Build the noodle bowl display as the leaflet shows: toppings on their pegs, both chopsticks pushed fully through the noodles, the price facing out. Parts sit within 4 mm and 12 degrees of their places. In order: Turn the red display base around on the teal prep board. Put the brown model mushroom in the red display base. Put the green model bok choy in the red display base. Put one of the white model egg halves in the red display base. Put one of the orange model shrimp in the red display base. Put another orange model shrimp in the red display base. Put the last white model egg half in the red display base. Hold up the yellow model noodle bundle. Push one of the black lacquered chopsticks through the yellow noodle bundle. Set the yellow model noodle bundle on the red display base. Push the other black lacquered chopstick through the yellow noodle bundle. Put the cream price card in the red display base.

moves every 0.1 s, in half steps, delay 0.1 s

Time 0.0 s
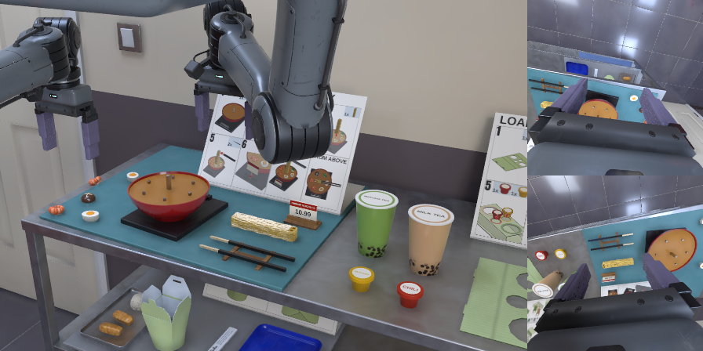C524 R484606524500600500410500543094e511572441 L410614516500600500410500544094e390567429

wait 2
Re513498507
Re521496512
Re519496512
Re517496514
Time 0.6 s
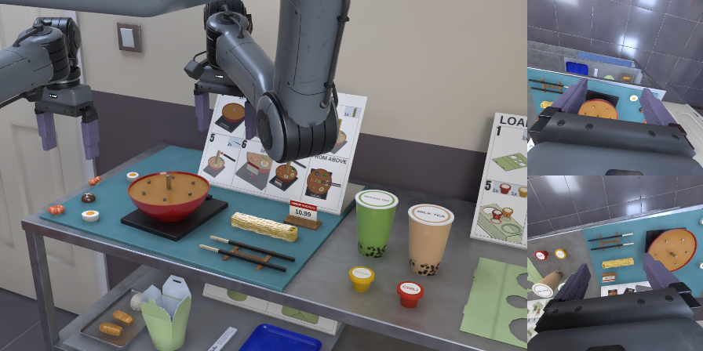C524 R484606524500600500410500543094e513572442 L410613516500600500410500543094e390567429

hold
hold
hold
B502502499
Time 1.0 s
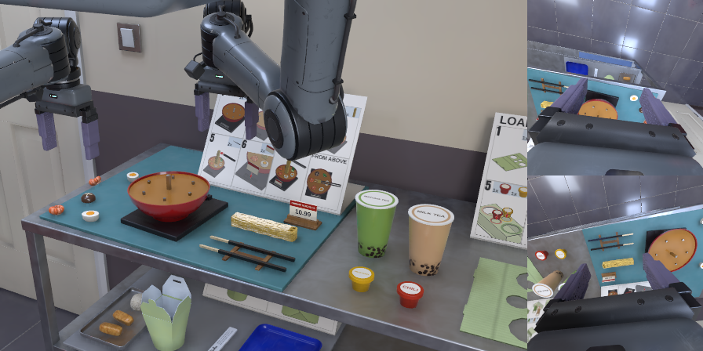C524 R484606524500600500410500543094e515571444 L410614516500600500410500543094e390567429

B511508496
B523516491
B534525486
B541530482
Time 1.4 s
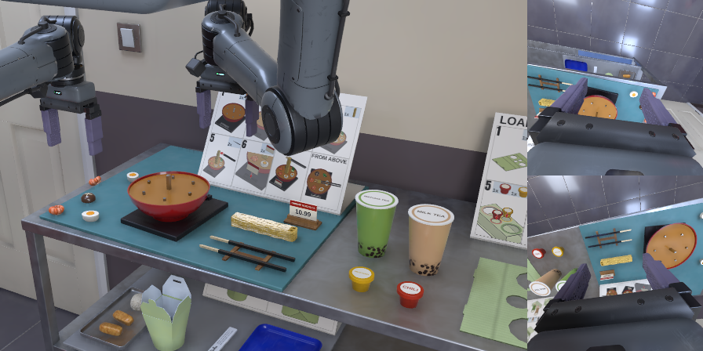C524 R484606532500600500411500545094e514572449 L410614525500600500411500545094e389567436

B545533481
B545532482
B540529483
B532524486
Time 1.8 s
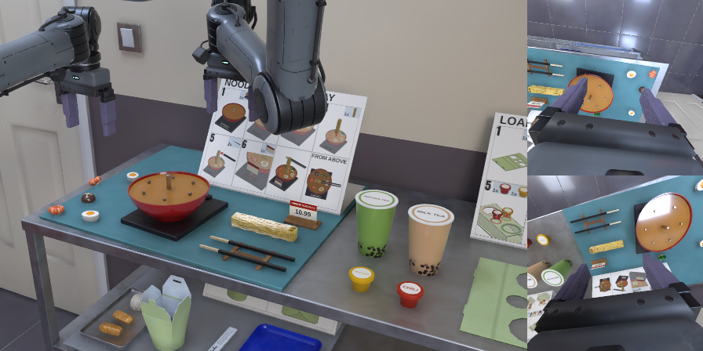C524 R486606554500600500413500550094e511571469 L411613552500600500413500550094e385567463

B521516491
B509506496
hold
hold
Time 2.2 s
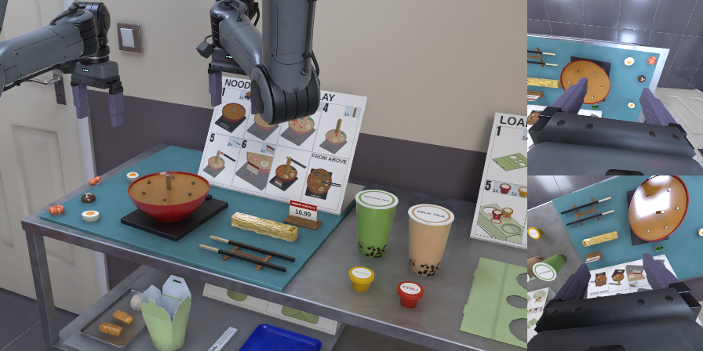C524 R487606563500600500415500552094e510571480 L412613563500600500415500552094e384567478

hold
hold
hold
hold
R500508500e500510500 L500508500e500510500
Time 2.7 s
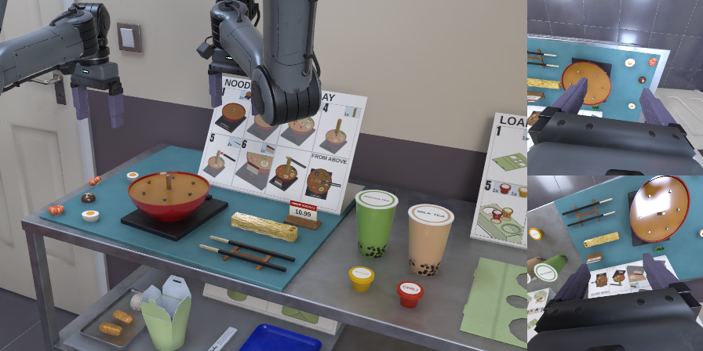C524 R487606562500600500415500552094e510571479 L412614562500600500415500552094e384567477

R500526500e500526500 L500526500e500526500
R500540500e500538500 L500540500e500538500
R500546500e498542498 L500546500e502542498
R500546500e498542498 L500546500e502542498
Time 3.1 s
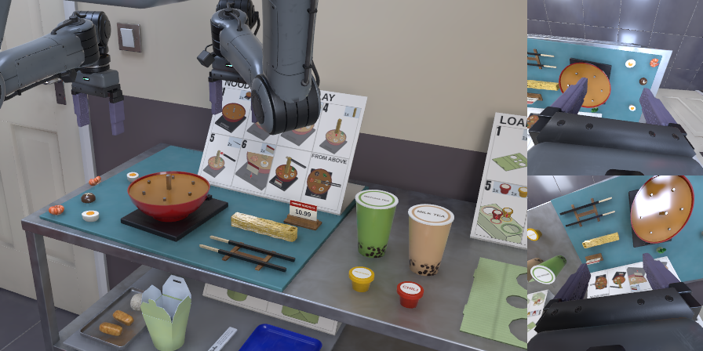C524 R487611562500600500415500552094e510576479 L412619562500600500415500552094e384572477

R500540498e502540500 L500540498e498542500
R500524500e504532502 L500524500e496532502
hold
hold
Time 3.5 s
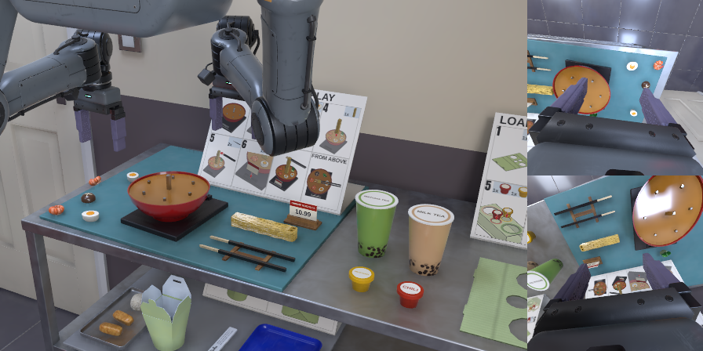C524 R487620562500600500415500552094e510585479 L412627562500600500415500552094e384581477

hold
hold
hold
hold
L506500503502502500500
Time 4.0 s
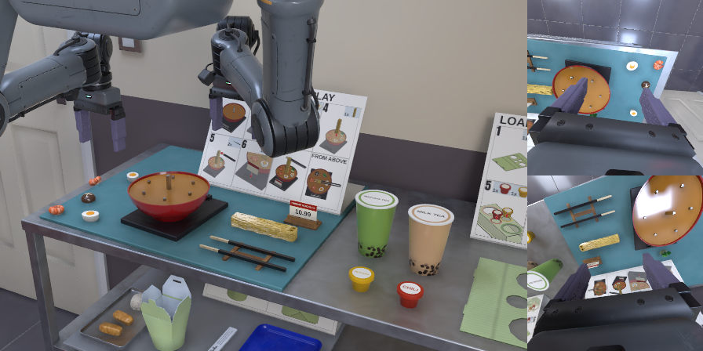C524 R487620562500600500415500552094e510585479 L412627562500600500415500552094e384581477

L517500510504506500500
L528500517506510499500
L542498524508516497500
L553498528510520497500
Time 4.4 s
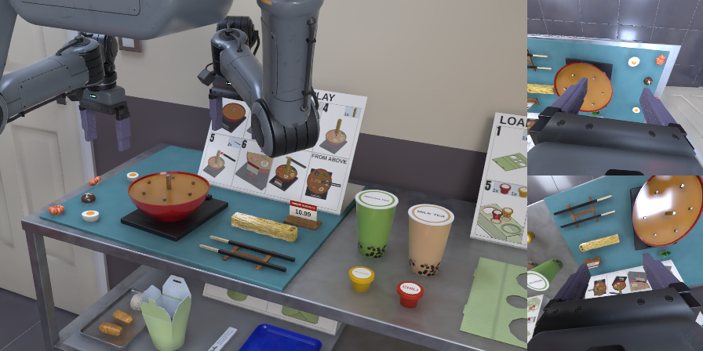C524 R487620562500600500415500552094e510585479 L416627564500600503417499556094e383581479

L565498531514524499500
L575496530516528498500
L585496529519532496500
L594496522519536496500
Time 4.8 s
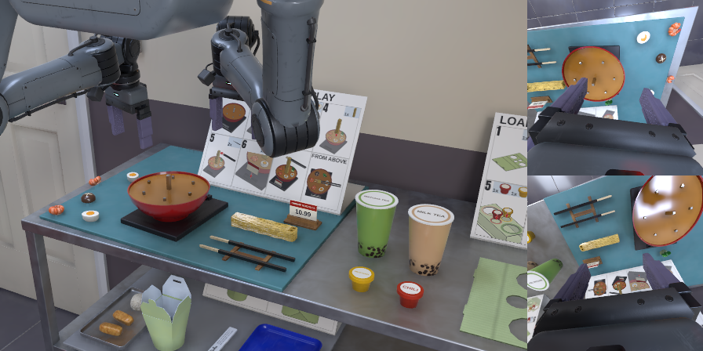C524 R487620562500600500415500552094e510585479 L430626571503599513428493569094e380584488

L597498512521538496500
L599502500521542496500
L594508488518546498500
L587518475516548498500
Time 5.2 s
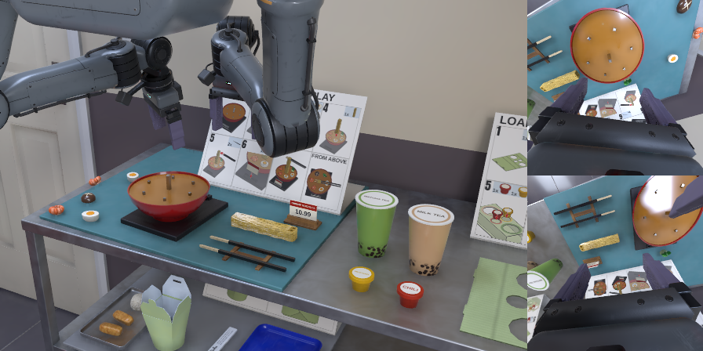C524 R487620562500600500415500552094e510585479 L451626574510596526451482585094e374585504

L572528461516548500500
L554540449514550501500e471482583
L532552445510552505500e476476580
L516560439504550504500e482472581
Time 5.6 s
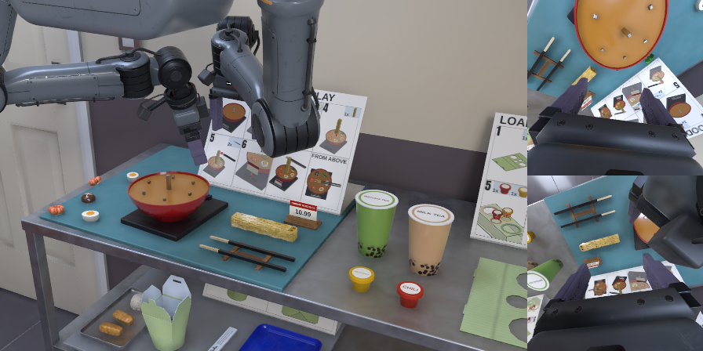C524 R487620562500600500415500552094e510585479 L466632566520593532485471594094e368583524

L504560446502548504500e485466585
L498552458500546502500e495466584
L503536472496540500500e508468579
L507522487492532499500e518468574
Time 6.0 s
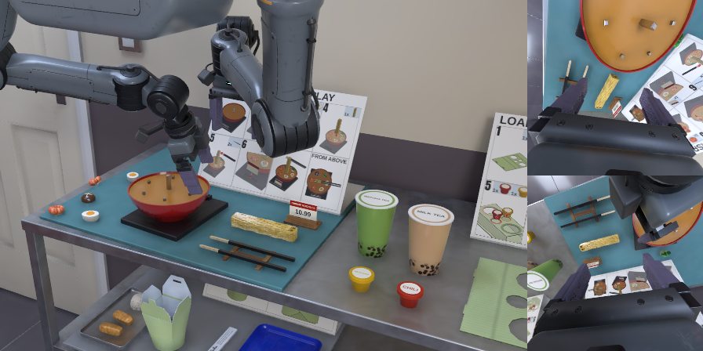C524 R487620562500600500415500552094e510585479 L468645555527593526520468592094e365575544

L510510497490526499500e527468571
L508504503490524501500e529468567
L497502510489520505500e528466563
L486500515491516507500e526462559
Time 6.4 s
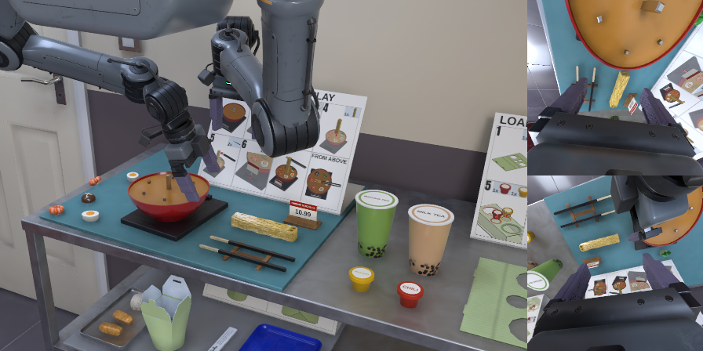C524 R487620562500600500415500552094e510585479 L470648554532594515539473588094e370568560

L478500520491514511500e524460555
L469500525490512515500e523460551
L463498528492508517500e521462544
L458496532494504517500e516462540
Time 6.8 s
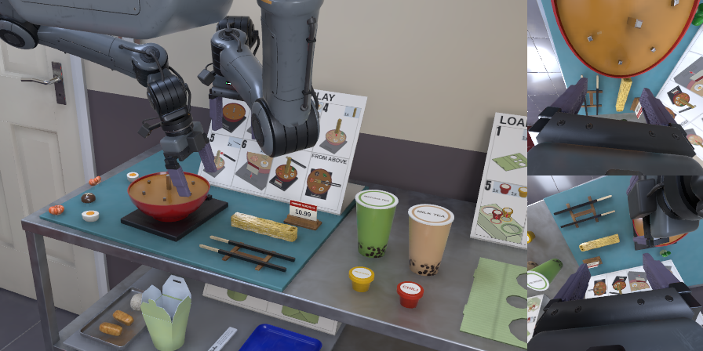C524 R487620562500600500415500552094e510585479 L465648558525597506550482584094e375559572

L456494532494502517500e514462536
L456492534496500518500e513464530
L459490530496498518500e511470525
L463490526498498516500e510474521
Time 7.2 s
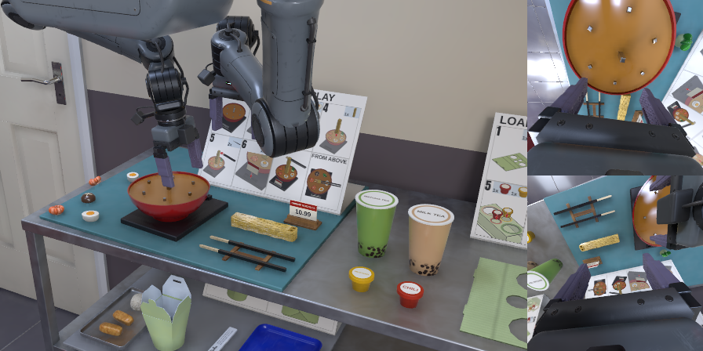C524 R487620562500600500415500552094e510585479 L455647565513599502554492584094e378551579

L467490525499498514500e506476517
L474492521499498510500e505480513
L480494516499498508500e503486510
L485496508499498506500e503492506
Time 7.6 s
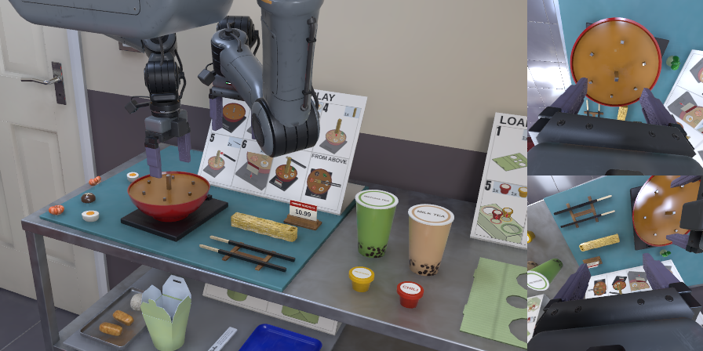C524 R487620563500600500415500552094e510585479 L448644571503600500553498585094e379546583

hold
hold
hold
hold
hold
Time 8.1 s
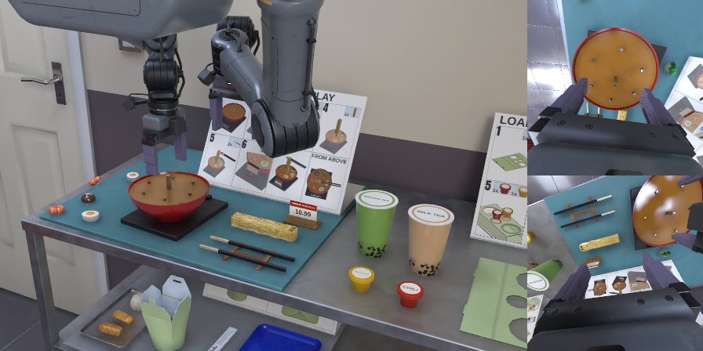C524 R487620562500600500415500552094e510585479 L446644572500600500552500586094e379545584

R504498504502498498500
R511494513507494493500
R522488524514488485500
R532482536520480478500
R539474546527474471500
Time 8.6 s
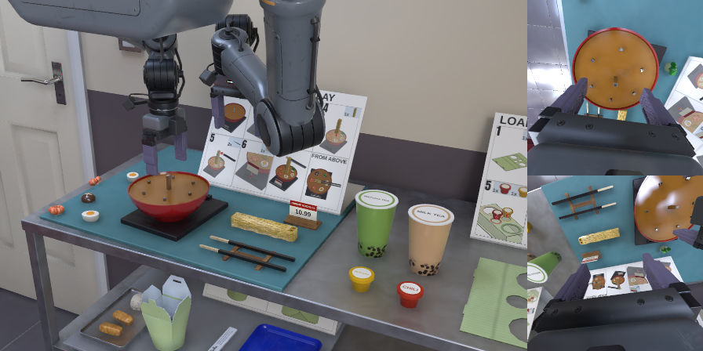C524 R490618565506600506412502548094e513585480 L446644572500600500552500585094e379545584

R541468555534466465500
R540462557536458462500
R535460554534452459500
R529464545532446459500
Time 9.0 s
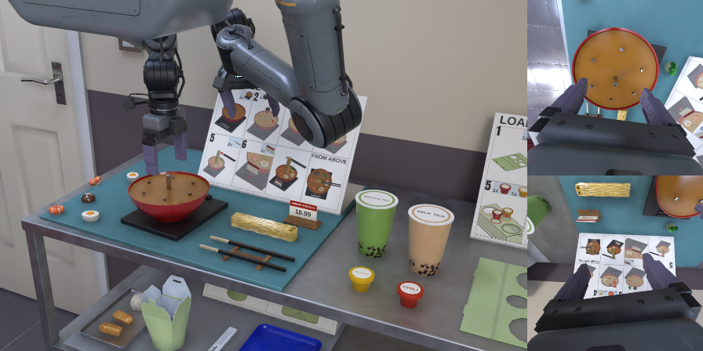C524 R498611577526591533405517526094e529580483 L446644572500600500552500585094e379545584

R525474531528438459500e607448499
R523490510520434460500e613436496
R525510489510434465500e611426492
R534532461499434468500e607418481
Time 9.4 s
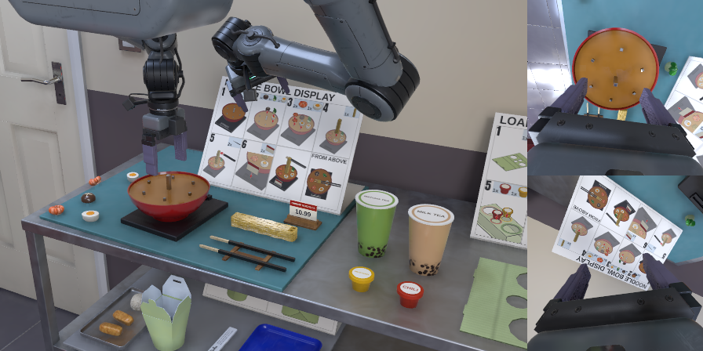C524 R504606584529571564411545490094e552568485 L446644572500600500552500585094e379545584

R549550433487438472500e600410468
R568564405474444475500e591408459
R583568378464452480500e582406450
R594566355457462487500e571408441
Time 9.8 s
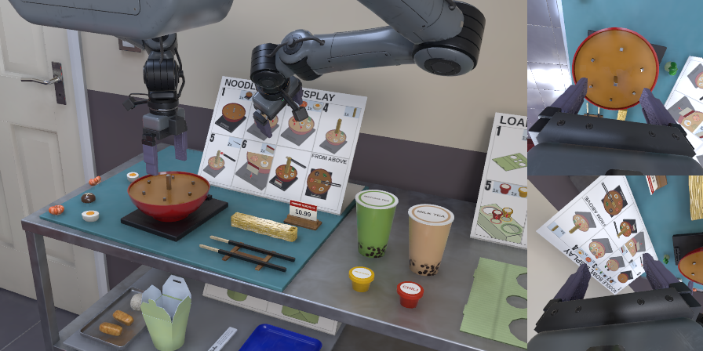C524 R515616570514572568438560449094e575548480 L446644572500600500552500585094e379545584

R597558341452474493500e559412438
R594546331450482495500e545422436
R584532330452490499500e535428435
R572518335453496503500e525438436
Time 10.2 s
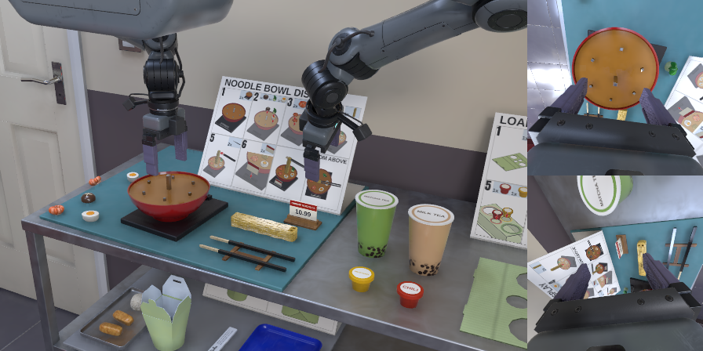C524 R536628536507590543457541420094e588529466 L446644572500600500552500585094e379545584

R554508347457500506500e518446444
R538500367463504506500e509460453
R526496390469506505500e508468461
R515494415475504505500e503480470
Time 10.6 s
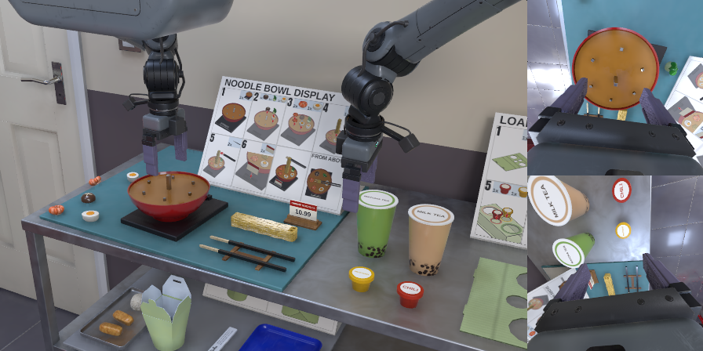C524 R548630503503599514456514411094e592518452 L446644572500600500552500585094e379545584

R508496443483504504500e502486480
R503498468490502503500e501494490
Re500498502
hold
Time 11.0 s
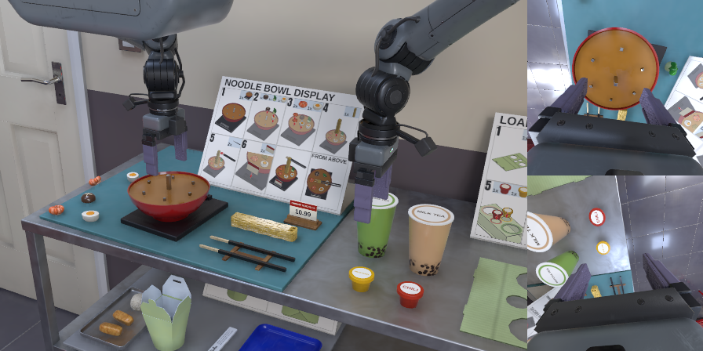C524 R551629489500600501454500411094e593514446 L446644572500600500552500585094e379545584

R500500502
hold
L500502500500500500460
L502514500500500500460
L502530500500500500460
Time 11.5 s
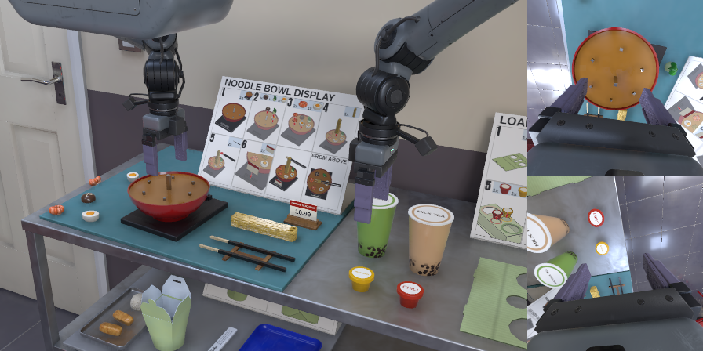C524 R550629489500600500454500411094e593514447 L446644572500600500552500585094e379545584

L500550500
L500560500
L500546500500500500460
L500526500502500500467
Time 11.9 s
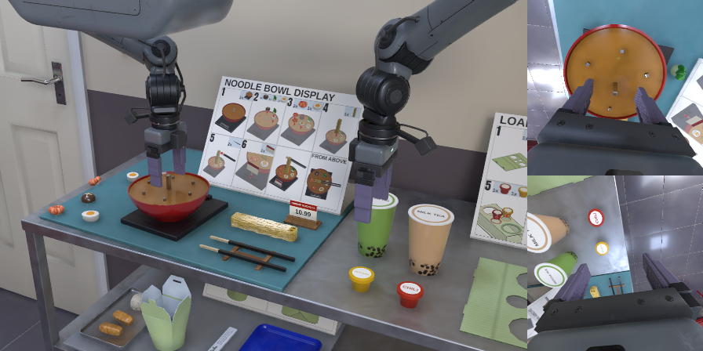C524 R550629489500600500454500411094e593514447 L446654572500600500552500585067e381549582

hold
hold
hold
L500500500500500500466
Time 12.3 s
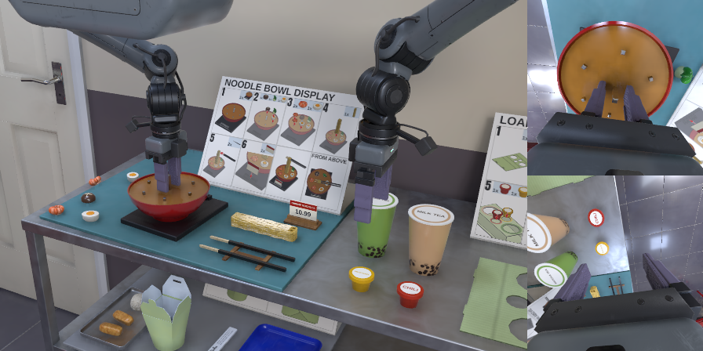C524 R550629489500600500454500411094e593514447 L446657572500600501552500585034e382551581

hold
hold
hold
hold
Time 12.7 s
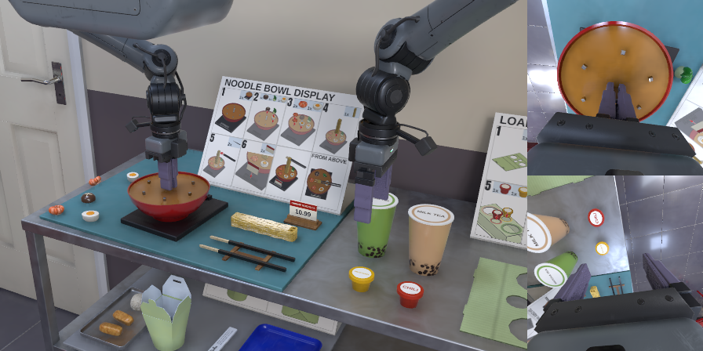C524 R550629489500600500454500411094e593514447 L446657572500600500552500585008e382551581

hold
L500498502
L500496502
L500492502
L500490502
L502486502
L502484502
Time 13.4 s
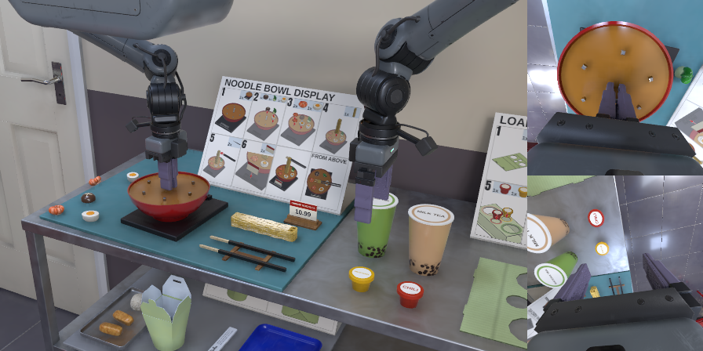C524 R551629489500600500454500411094e593514447 L446657572500600500552500585008e382551581

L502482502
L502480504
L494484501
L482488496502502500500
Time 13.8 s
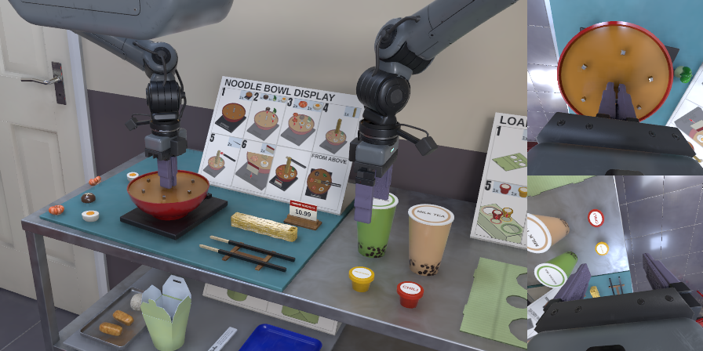C524 R551629489500600500454500411094e593514447 L446656572500600500552500585008e382550582

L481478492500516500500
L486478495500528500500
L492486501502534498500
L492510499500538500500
